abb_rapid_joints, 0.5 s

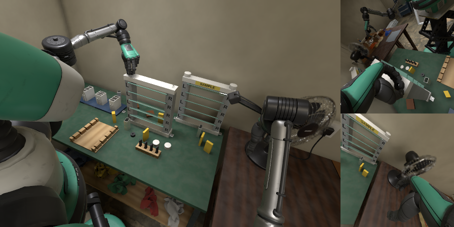R joints 75 31 -34 91 49 -97 18, 599 -173 361, 1 -3 -100, 96 27 0, 66, tips 15 6 125, 23 87 126, 6 87 126, -10 40 66, -21 39 60. L joints 124 62 -116 44 137 -107 -100, 477 501 340, 2 -1 -100, -4 100 -1, 22, tips 15 -27 124, 24 -64 125, 6 -64 125, -10 -43 56, -22 -42 51. Torso joints 254. Base. Camera 159 -281 721, 50 61 -62, 82 -57 10
T_ROB_R: MoveAbsJ [74.7,31.4,-34.5,91.3,49.5,-97.2,18.2], vmax, fine, tool0;
T_ROB_R: g_MoveTo 65.5;
T_ROB_R: Set_thumb [15.4,6.4,124.6];
T_ROB_R: Set_index [23.5,86.8,125.7];
T_ROB_R: Set_middle [6.0,87.0,125.8];
T_ROB_R: Set_ring [-9.7,40.1,66.1];
T_ROB_R: Set_little [-21.0,39.0,59.7];
T_ROB_L: MoveAbsJ [124.2,62.3,-115.7,44.2,136.8,-106.6,-100.1], vmax, fine, tool0;
T_ROB_L: g_MoveTo 22.0;
T_ROB_L: Set_thumb [15.3,-27.4,124.1];
T_ROB_L: Set_index [24.1,-64.5,125.0];
T_ROB_L: Set_middle [6.4,-64.4,125.2];
T_ROB_L: Set_ring [-10.2,-43.2,56.0];
T_ROB_L: Set_little [-21.9,-41.6,51.0];
Set_torso [253.9];
Set_base [0.0,0.0,0.0];

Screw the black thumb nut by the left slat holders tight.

T_ROB_R: MoveAbsJ [74.7,31.3,-34.5,91.2,49.5,-97.2,18.1], vmax, fine, tool0;
T_ROB_R: g_MoveTo 65.4;
T_ROB_R: Set_thumb [15.4,6.5,124.6];
T_ROB_R: Set_index [23.9,87.0,125.7];
T_ROB_R: Set_middle [6.4,87.3,125.8];
T_ROB_R: Set_ring [-9.8,40.2,65.4];
T_ROB_R: Set_little [-20.8,39.0,59.8];
T_ROB_L: MoveAbsJ [134.9,85.1,-112.3,79.4,115.3,-78.2,-42.4], vmax, fine, tool0;
T_ROB_L: g_MoveTo 29.4;
T_ROB_L: Set_thumb [16.4,-23.0,124.4];
T_ROB_L: Set_index [24.0,-69.3,125.0];
T_ROB_L: Set_middle [6.4,-68.6,125.2];
T_ROB_L: Set_ring [-10.8,-42.8,55.4];
T_ROB_L: Set_little [-21.2,-40.9,51.7];
Set_base [0.1,0.0,0.0];
